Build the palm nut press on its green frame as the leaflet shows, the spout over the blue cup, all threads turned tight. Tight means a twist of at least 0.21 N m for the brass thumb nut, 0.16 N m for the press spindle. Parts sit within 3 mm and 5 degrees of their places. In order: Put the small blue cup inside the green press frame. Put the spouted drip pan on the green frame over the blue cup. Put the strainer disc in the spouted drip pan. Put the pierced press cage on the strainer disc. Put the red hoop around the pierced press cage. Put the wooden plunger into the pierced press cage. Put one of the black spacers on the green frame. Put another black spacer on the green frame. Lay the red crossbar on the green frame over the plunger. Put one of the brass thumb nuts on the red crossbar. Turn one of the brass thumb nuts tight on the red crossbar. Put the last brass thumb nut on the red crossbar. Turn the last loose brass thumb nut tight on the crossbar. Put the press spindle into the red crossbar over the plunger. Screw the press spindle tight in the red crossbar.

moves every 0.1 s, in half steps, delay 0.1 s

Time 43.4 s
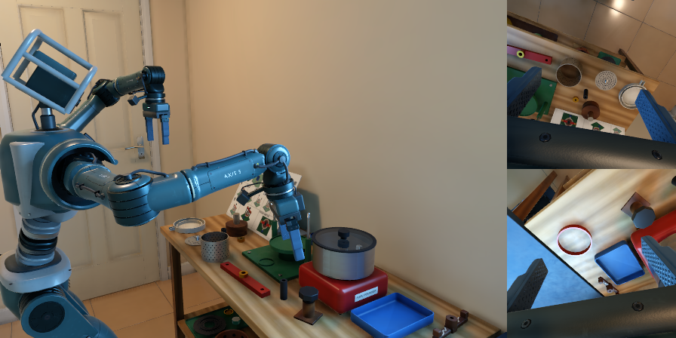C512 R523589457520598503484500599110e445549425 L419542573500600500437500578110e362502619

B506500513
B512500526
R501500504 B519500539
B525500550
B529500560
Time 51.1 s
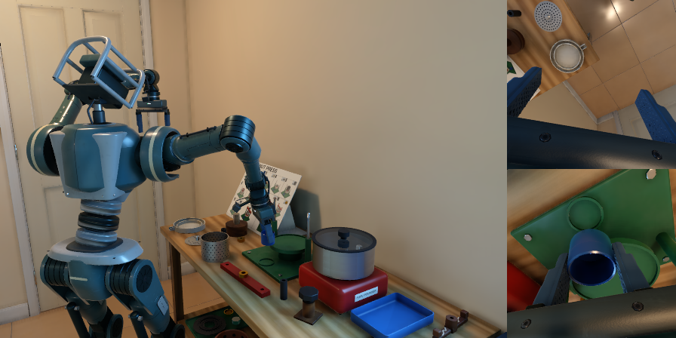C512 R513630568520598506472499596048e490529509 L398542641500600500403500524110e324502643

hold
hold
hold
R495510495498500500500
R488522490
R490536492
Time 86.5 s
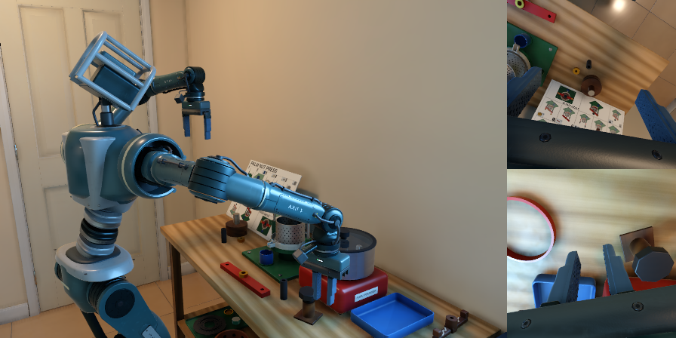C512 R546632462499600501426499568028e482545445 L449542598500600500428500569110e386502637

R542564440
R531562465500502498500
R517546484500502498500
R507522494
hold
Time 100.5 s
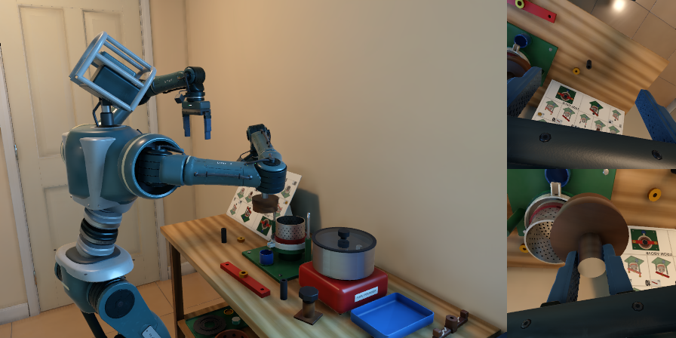C512 R516590583511598515425499566027e512556504 L449542598500600500428500570110e386502637

R596502479500508498500
R578516491
R553518501
R525514503500502500500
R509504502
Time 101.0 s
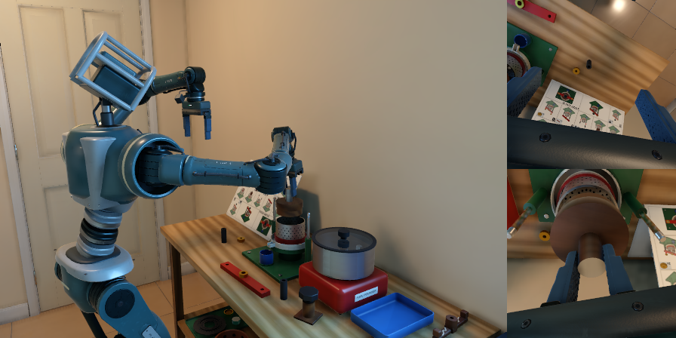C512 R534594581512598514428499569027e512556502 L449542598500600500428500569110e386502637

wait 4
R498496500
R496496501
hold
hold
hold
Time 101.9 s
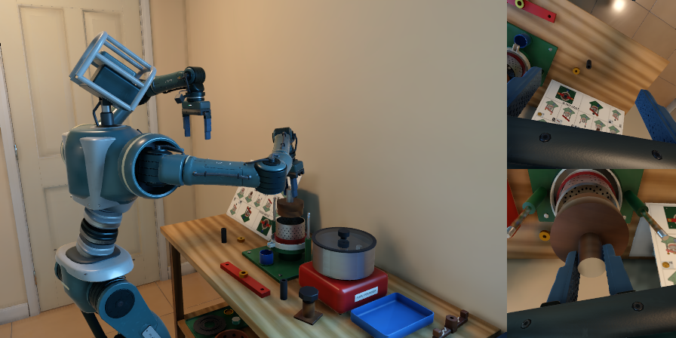C512 R533594581512598514428499570027e512556502 L449542598500600500428500569110e386502637

R500514500
R500530500502500498500
R500530498
R500516500
R500510500
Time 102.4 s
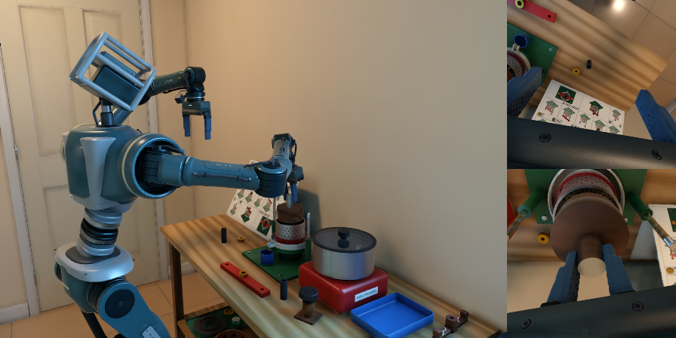C512 R533599581513598515428499570027e511559501 L449542598500600500428500569110e386502637

R500510500
R500512498
R500510498
R498506500
hold
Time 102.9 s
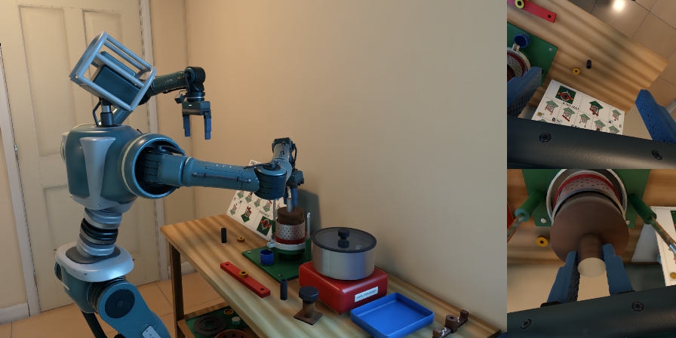C512 R534603581513598515428499570027e511560501 L449542598500600500428500569110e386502637

R500498500
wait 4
R500496498
hold
hold
hold
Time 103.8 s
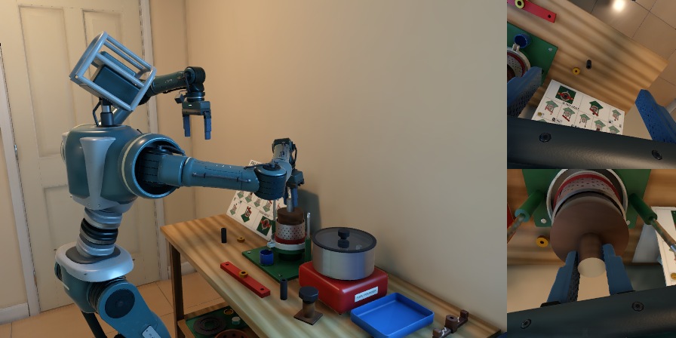C512 R534603581513598515428499570027e511560501 L449542598500600500428500569110e386502637

R500528500
R500560500
R500578500
R498572502
R498548500
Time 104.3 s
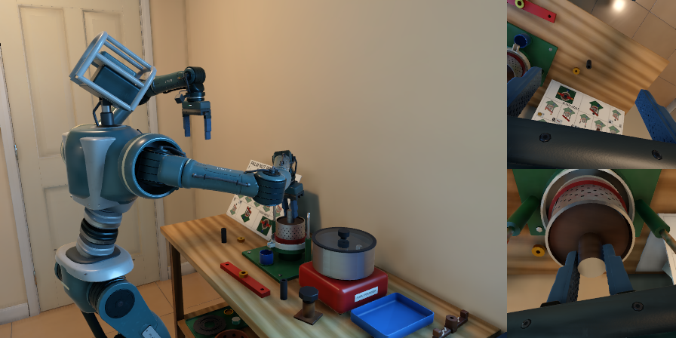C512 R534617581514598515428500570027e510565500 L449542598500600500428500569110e386502637

R498522500500500502515
R500506500
hold
hold
hold
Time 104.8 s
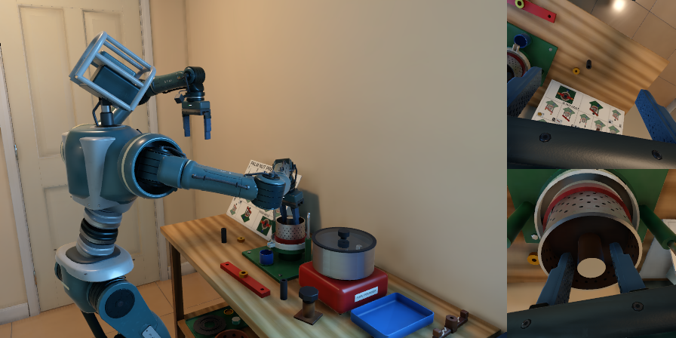C512 R534620581513598515428499570042e510567500 L449542598500600500428500569110e386502637

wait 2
R497478497
R492456493
R485446495e504474491
R474454502
R452470517498506500500
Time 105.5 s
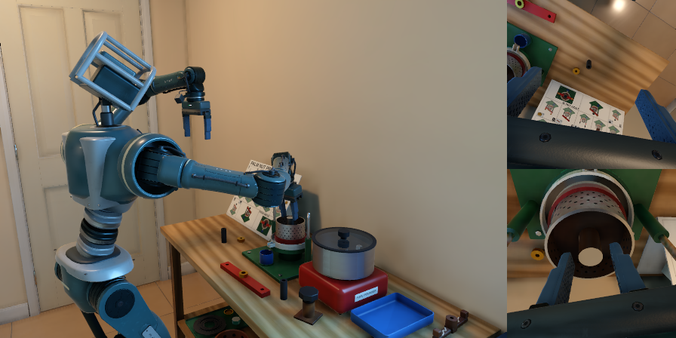C512 R531612580513598515428499570042e511562499 L449542598500600500428500569110e386502637

R431488532497512503500
R417506543495518505500
R412516548495520505504
R413524550495520507500
R413528552495518507500e489516572
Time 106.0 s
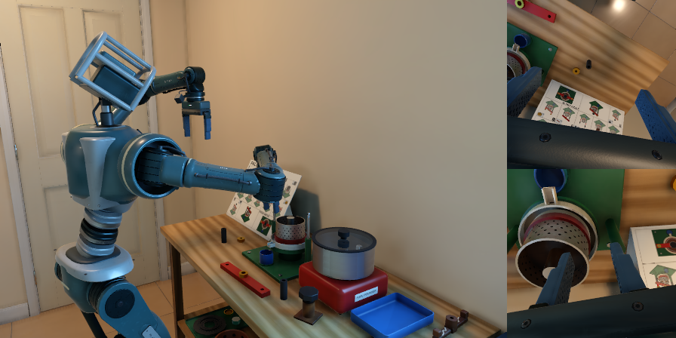C512 R512611590512599510438500579046e510566513 L449542598500600500428500569110e386502637

R415530553495520507500
R417532553495520507500
R419534553495520507500
R420536554497518507500
R420536556497518507500
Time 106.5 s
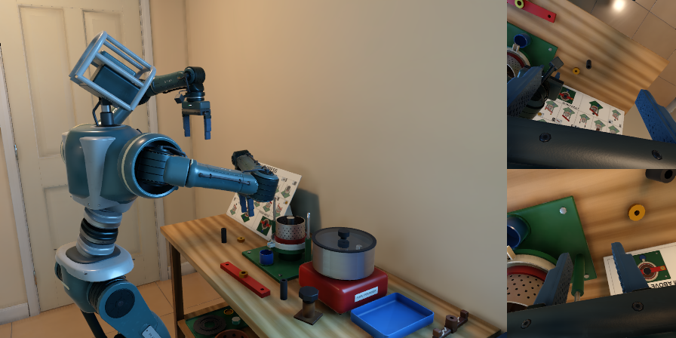C512 R490620604507600503454500589046e504572533 L449542598500600500428500569110e386502637

R424536556498518509500e461520572
R426540555498520509500
R432540554497518507500
R444540543497514507500
R462534531499510504500
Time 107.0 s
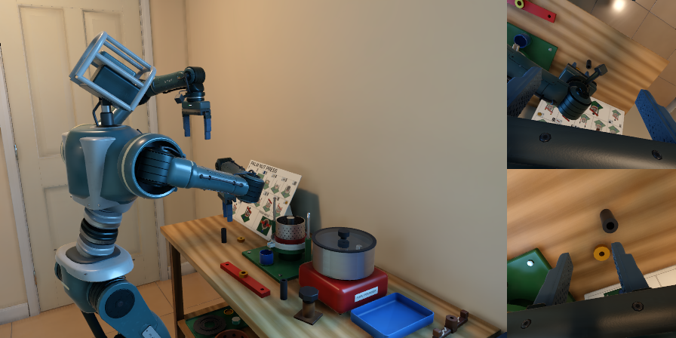C512 R471631619501600499469501595046e492578550 L449542598500600500428500569110e386502637

R483520516
hold
hold
hold
hold
R506522501
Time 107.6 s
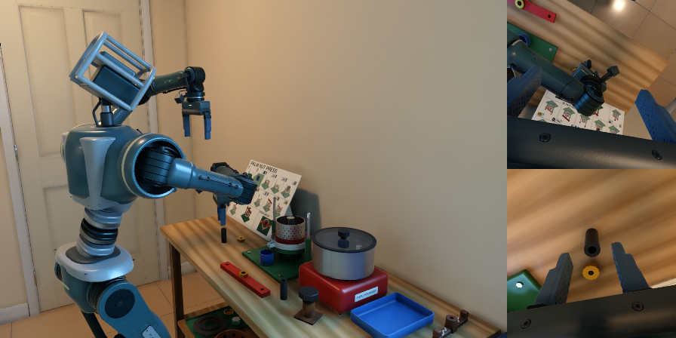C512 R467634622499600499472501596046e490579552 L449542598500600500428500569110e386502637

R513542503
R509554502
R502550502
R498536498
R500516500500500500460
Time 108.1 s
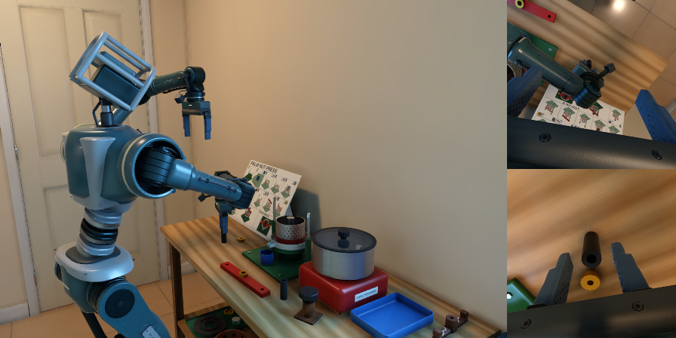C512 R469645622499600499472501596046e488584551 L449542598500600500428500569110e386502637

R500508500500500500460
R500504500500500500460
R500502500500500500463
hold
hold
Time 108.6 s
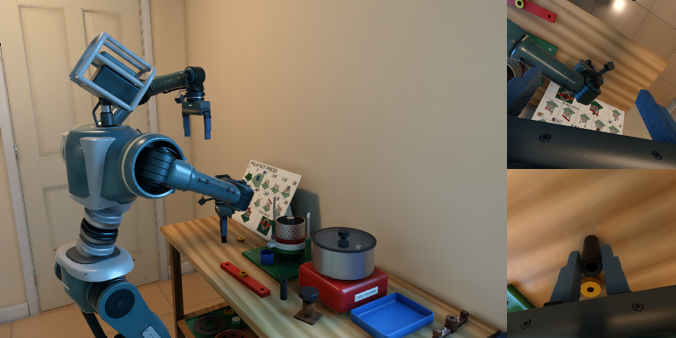C512 R469647622499600499472501596021e487585551 L449542598500600500428500569110e386502637

hold
hold
R504478501
R513456501e516474499
R533438501
R553430501
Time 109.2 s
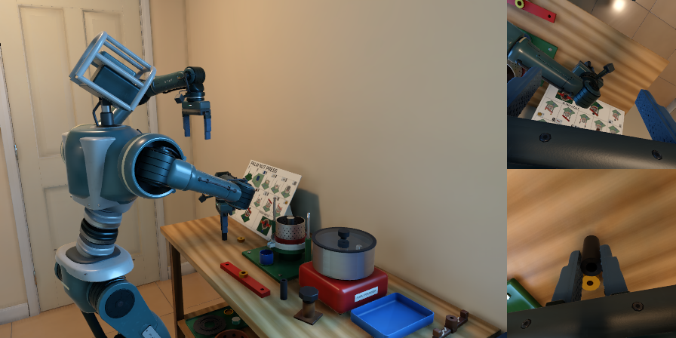C512 R471641622499600499472501596021e490580551 L449542598500600500428500569110e386502637

R568424501
R574424500
R577426495
R576426493
R578426491
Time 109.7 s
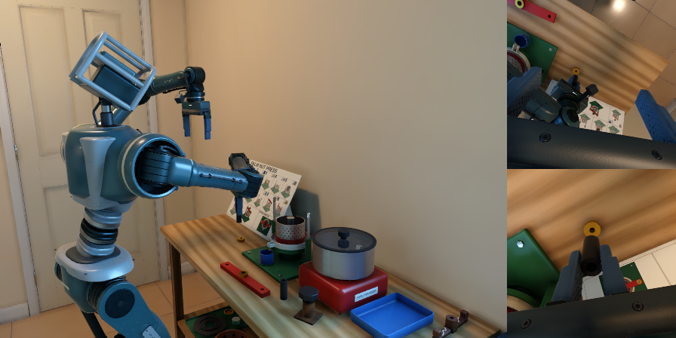C512 R489621622499600499472500596021e497570548 L449542598500600500428500569110e386502637

R577426487
R576428483e519454486
R573430478e519452484
R574428472
R570430466
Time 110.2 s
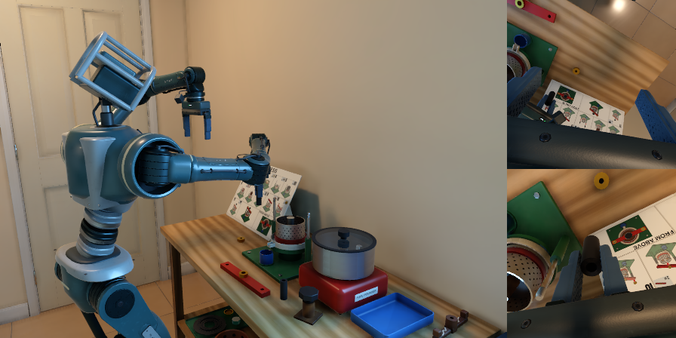C512 R509601617498600500472500596021e502558544 L449542598500600500428500569110e386502637

R562436458
R554446449
R537466453
R520488463
R508502480
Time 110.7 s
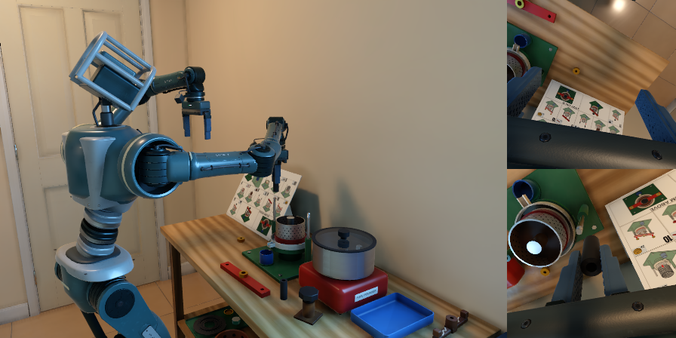C512 R522588606498600500472499596021e506553535 L449542598500600500428500569110e386502637

hold
R500500500500502500500
hold
hold
R487514497
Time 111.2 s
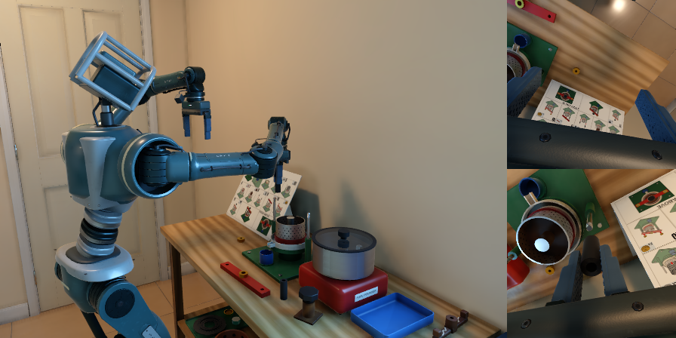C512 R523588604498600500473500596021e507553535 L449542598500600500428500569110e386502637

R476526493
R482526494
R493518497
R500514500
R500514500
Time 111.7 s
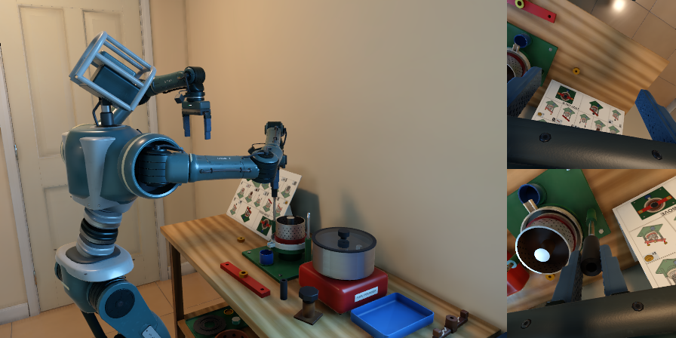C512 R520593603498600500473500596021e507557532 L449542598500600500428500569110e386502637

R500512500
R500508500
R500504500
hold
hold
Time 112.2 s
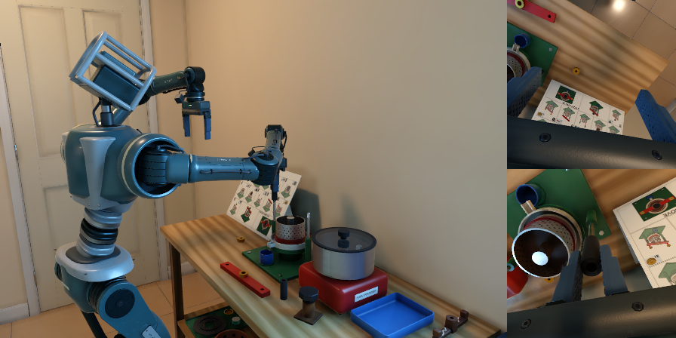C512 R520595603498600500473500596021e507558532 L449542598500600500428500569110e386502637

hold
R500526500
R500552500
R500564500e499524496
R500562502e499520494
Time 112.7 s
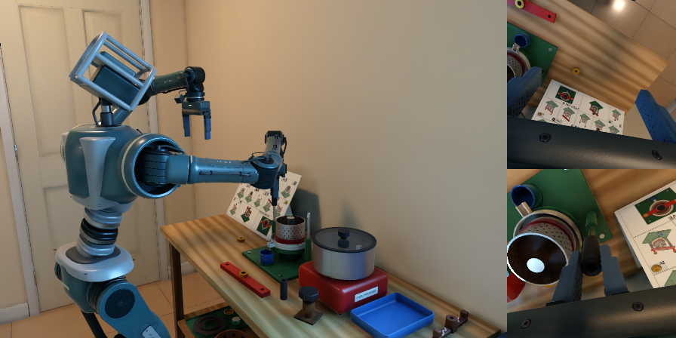C512 R520604603498600500473500596021e507562531 L449542598500600500428500569110e386502637

R500562500
R500558500
R500542500
R500522500500500500515
R500508500
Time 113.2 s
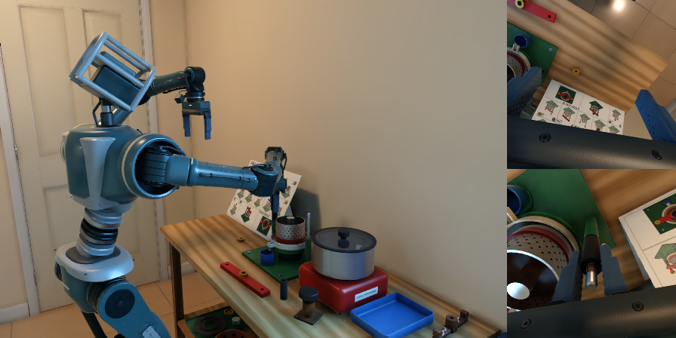C512 R520617603498600500473500596023e506567530 L449542598500600500428500569110e386502637

hold
hold
R500500500
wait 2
R500472500
R502440500
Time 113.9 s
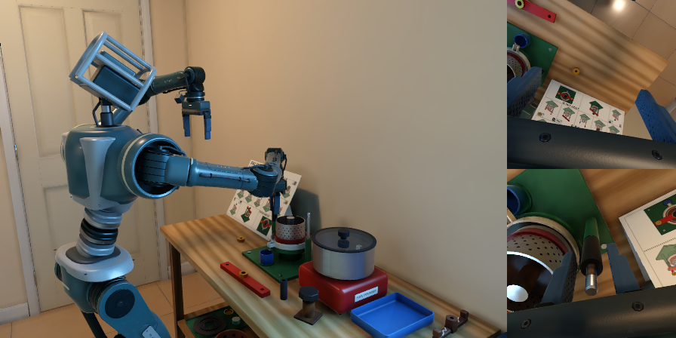C512 R520615603498600499473500596036e506566531 L449542598500600500428500569110e386502637

R502418500
R501418496
R501438477
R502464452
R502496424e519502426
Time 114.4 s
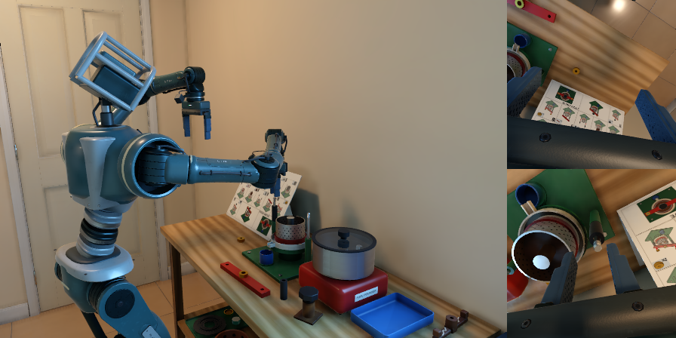C512 R520598598499600500473500596036e509560527 L449542598500600500428500569110e386502637

R501516402e518506398
R501530391
R501538391500500500510
R499542394
R500544398
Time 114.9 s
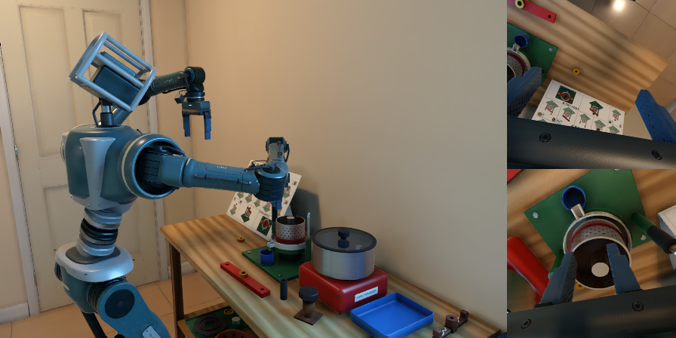C512 R520605571499600500473500596045e511563498 L449542598500600500428500569110e386502637

R502546395
R502546395
R502548395
R502548397
R502548399
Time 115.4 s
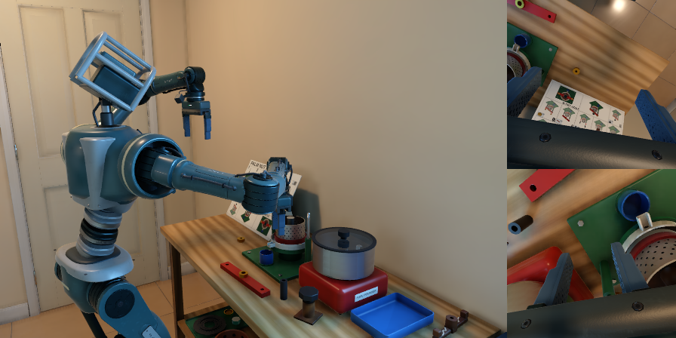C512 R520618543499600500473500596046e503560471 L449542598500600500428500569110e386502637

R502550399498498500500
R503552401
R502554405
R502550426
R501542447500500502500
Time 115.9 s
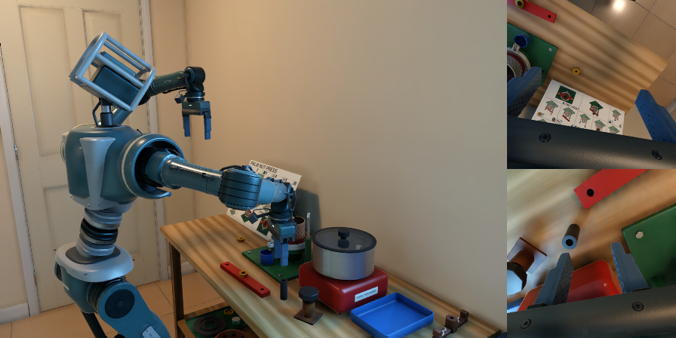C512 R521631518499600499473500596046e493551455 L449542598500600500428500569110e386502637

R502524473
R500508492500500500500
hold
hold
R508518498
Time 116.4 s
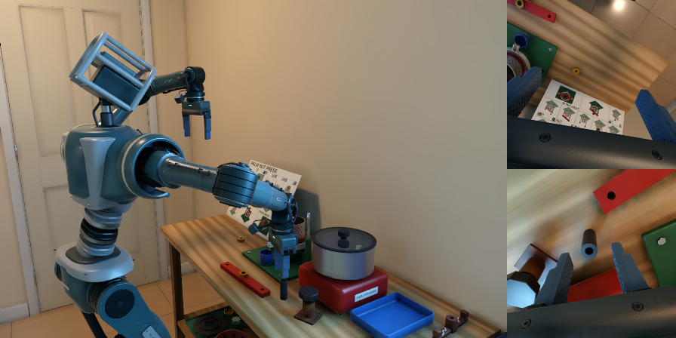C512 R521634515499600500473500596046e491550454 L449542598500600500428500569110e386502637

R512536497
R507550496
R502550500
R500536500
R500518500500500500460
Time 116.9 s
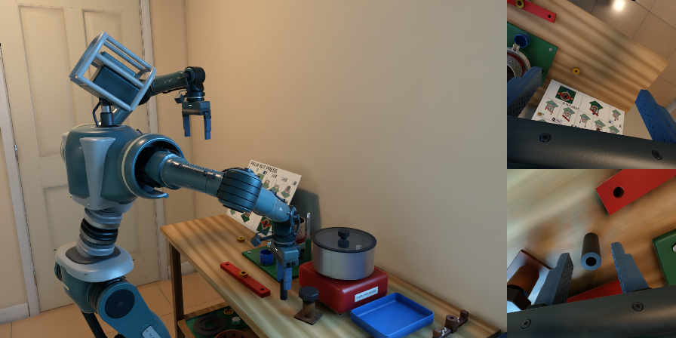C512 R523645514499600499472500596046e494554456 L449542598500600500428500569110e386502637

R500506500500500500460
R500502500500500500460
R500502500
hold
hold
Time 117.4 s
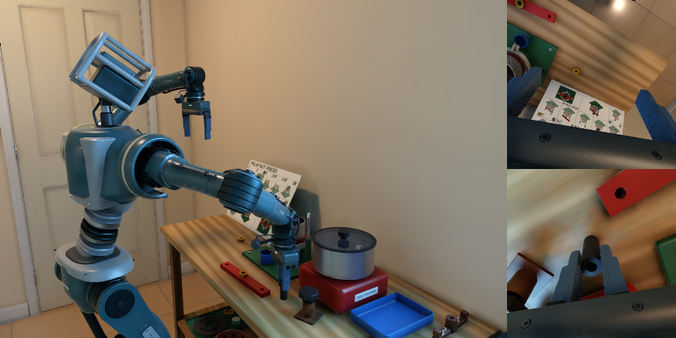C512 R523646514499600499473500596021e494554457 L449542598500600500428500569110e386502637

R501474504
R502446510
R505424532500496498500
R506420556500490498500
R509422578500484500500
